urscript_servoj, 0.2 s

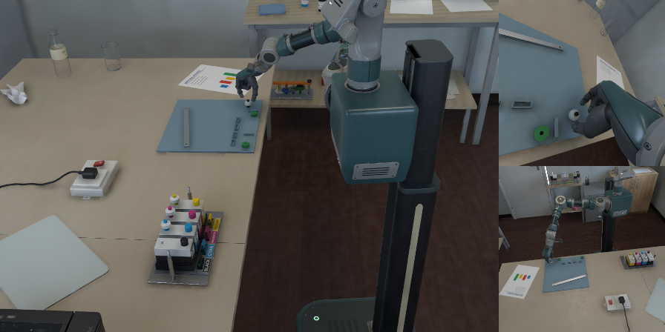R joints 70 110 -97 88 82 -30 25, 318 -687 803, 0 0 -100, 79 -61 0, 22, tips 15 21 125, 15 73 126, 6 43 74, -10 40 66, -21 39 60. Torso joints 603. Base. Camera 311 1151 1768, 1 -82 -57, -100 3 -5
servoj([1.2230, 1.9138, -1.6862, 1.5279, 1.4238, -0.5186, 0.4337])
rq_move(196)
set_thumb([0.015, 0.021, 0.125])
set_index([0.015, 0.073, 0.126])
set_middle([0.006, 0.043, 0.074])
set_ring([-0.010, 0.040, 0.066])
set_little([-0.021, 0.039, 0.060])
set_torso([0.603])
set_base([0.000, 0.000, 0.0000])

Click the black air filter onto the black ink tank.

servoj([1.2216, 1.9102, -1.6856, 1.5292, 1.4166, -0.5187, 0.4431])
rq_move(195)
set_thumb([0.014, 0.020, 0.125])
set_index([0.014, 0.073, 0.126])
set_ring([-0.010, 0.041, 0.066])
set_little([-0.021, 0.039, 0.059])
set_base([0.000, 0.000, 0.0003])
